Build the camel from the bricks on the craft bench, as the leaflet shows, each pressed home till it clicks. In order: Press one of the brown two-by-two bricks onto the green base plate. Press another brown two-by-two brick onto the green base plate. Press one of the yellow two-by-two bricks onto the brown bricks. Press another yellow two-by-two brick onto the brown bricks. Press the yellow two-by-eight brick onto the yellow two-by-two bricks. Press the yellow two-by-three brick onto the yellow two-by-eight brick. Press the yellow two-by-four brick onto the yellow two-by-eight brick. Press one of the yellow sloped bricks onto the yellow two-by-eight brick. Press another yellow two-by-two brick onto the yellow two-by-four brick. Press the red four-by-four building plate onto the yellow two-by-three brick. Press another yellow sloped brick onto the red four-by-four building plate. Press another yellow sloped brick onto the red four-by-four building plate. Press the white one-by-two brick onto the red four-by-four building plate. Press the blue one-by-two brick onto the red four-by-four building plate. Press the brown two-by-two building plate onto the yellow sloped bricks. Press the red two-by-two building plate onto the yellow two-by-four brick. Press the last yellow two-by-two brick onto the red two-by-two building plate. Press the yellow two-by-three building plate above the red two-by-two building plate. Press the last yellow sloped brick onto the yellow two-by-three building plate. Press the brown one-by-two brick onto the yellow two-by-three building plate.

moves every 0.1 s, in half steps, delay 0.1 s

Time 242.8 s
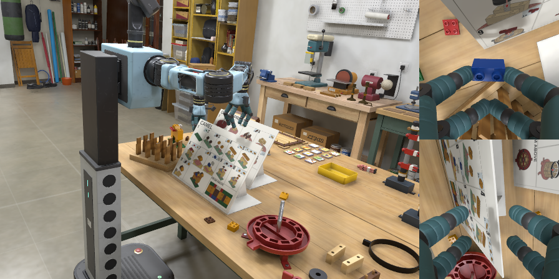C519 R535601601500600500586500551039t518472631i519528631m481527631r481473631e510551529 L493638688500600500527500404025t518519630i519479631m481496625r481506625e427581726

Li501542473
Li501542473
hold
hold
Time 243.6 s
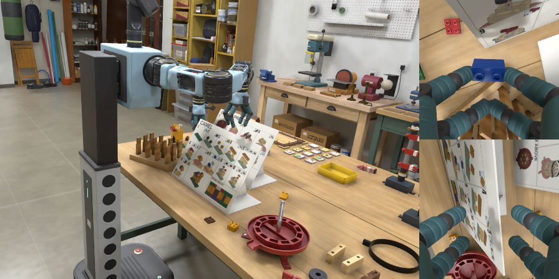C519 R535600600500600500586500551045t518469631i519530631m481530631r481470631e510551529 L493637690500600500527500404025t518519630i519479631m481496625r481506625e426581726

R474536401500516500500 L443486571499496504500
R476564382500526500500 L430490587499494506500
R476590374498536500500 L421496599498494507500
R474606373498542500500e384488452 L417502608498492509500e408476538
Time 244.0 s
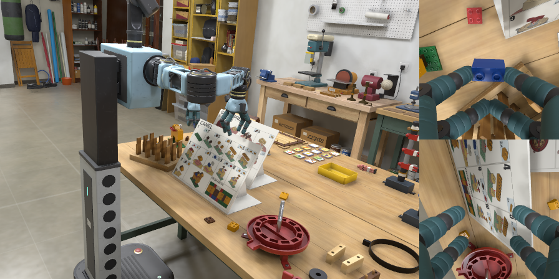C519 R532606585500600501590499543046t518468631i519531631m481531631r481469631e496551519 L485635701498600499529500404025t518519630i519479631m481496625r481506625e417579732

R464614377498548500500e388486463 L412510614496490511500e407476533
R457618379498550500500e397484473 L412514616498490511500e411476525
R445618383498552499500e405480482 L410518614498490511500e414478519
R436618386500550498500e417480489 L412518614498490511500e421476515
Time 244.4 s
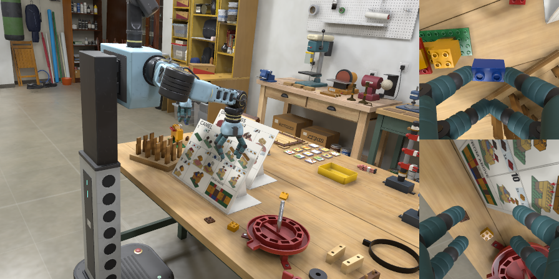C519 R527625565500600500598500518046t518468631i519531631m481531631r481469631e478549512 L471637719493600497533499406025t518519630i519479631m481496625r481506625e402575738

R427618392500548498500e429486494 L414522607498492509500
R424618397500542500500e444494497 L423524599498492509500
R437620410498534500500 L434528586
R454618427498526500500 L445528571499496504500
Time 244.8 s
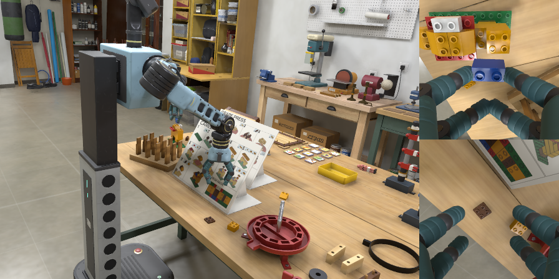C519 R516645548500600500600500492046t518468631i519531631m481531631r481469631e466546511 L458640736489599495538500407025t518519630i519479631m481496625r481506625e390572740

R471602449 L462528548
R485578471 L476524528
R492548485 L489516513
Re508514500
